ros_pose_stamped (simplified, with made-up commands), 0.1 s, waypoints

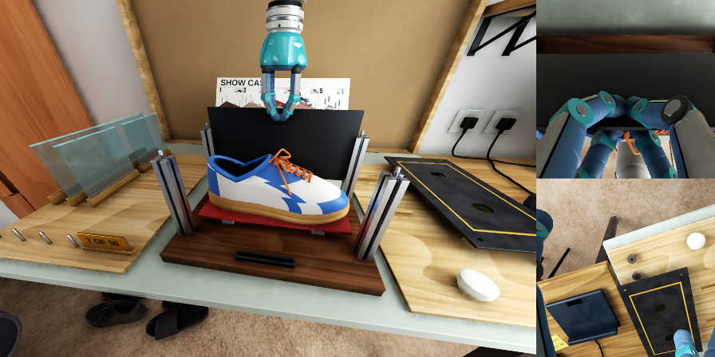R 362 -334 312, 1 0 -100, 69 73 1, 126, tips 0 -71 123, 96 0 108, 0 71 123, -96 0 109. L 501 193 214, -2 0 -100, 89 -46 -2, 2, tips 0 7 122, 8 0 123, 0 -8 123, -8 0 122. Base. Head 28 32. Camera 157 41 292, 76 39 -52, 46 -89 0
right_pose: {position: {x: 0.3620, y: -0.3338, z: 0.3116}, orientation: {x: 0.370, y: 0.929, z: 0.003, w: 0.004}}
right_gripper: {position: 0.1261}
right_thumb: {thumb_x: 0.0000, thumb_y: -0.0712, thumb_z: 0.1233}
right_index: {index_x: 0.0962, index_y: 0.0000, index_z: 0.1083}
right_middle: {middle_x: 0.0000, middle_y: 0.0707, middle_z: 0.1233}
right_ring: {ring_x: -0.0959, ring_y: 0.0000, ring_z: 0.1087}
left_pose: {position: {x: 0.5006, y: 0.1928, z: 0.2137}, orientation: {x: -0.853, y: -0.522, z: 0.007, w: 0.005}}
left_gripper: {position: 0.0022}
left_thumb: {thumb_x: 0.0000, thumb_y: 0.0075, thumb_z: 0.1217}
left_index: {index_x: 0.0079, index_y: 0.0000, index_z: 0.1227}
left_middle: {middle_x: 0.0000, middle_y: -0.0081, middle_z: 0.1228}
left_ring: {ring_x: -0.0081, ring_y: 0.0000, ring_z: 0.1223}
base: {forward: 0.0000, left: 0.0000, turn_left: 0.000}
head: {pan: 0.480, tilt: 0.551}

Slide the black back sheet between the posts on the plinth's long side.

right_pose: {position: {x: 0.3618, y: -0.3344, z: 0.3109}, orientation: {x: 0.374, y: 0.927, z: 0.002, w: 0.004}}
right_gripper: {position: 0.1254}
right_index: {index_x: 0.0958, index_y: 0.0000, index_z: 0.1086}
right_middle: {middle_x: 0.0000, middle_y: 0.0706, middle_z: 0.1234}
right_ring: {ring_x: -0.0953, ring_y: 0.0000, ring_z: 0.1094}
left_pose: {position: {x: 0.4999, y: 0.1931, z: 0.1822}, orientation: {x: -0.853, y: -0.522, z: 0.006, w: 0.000}}
left_gripper: {position: 0.0000}
left_thumb: {thumb_x: 0.0000, thumb_y: -0.0111, thumb_z: 0.1089}
left_index: {index_x: -0.0211, index_y: -0.0010, index_z: 0.0987}
left_middle: {middle_x: 0.0000, middle_y: 0.0209, middle_z: 0.0993}
left_ring: {ring_x: 0.0189, ring_y: -0.0010, ring_z: 0.1013}
base: {forward: -0.0005, left: 0.0000, turn_left: 0.000}
head: {pan: 0.478, tilt: 0.550}
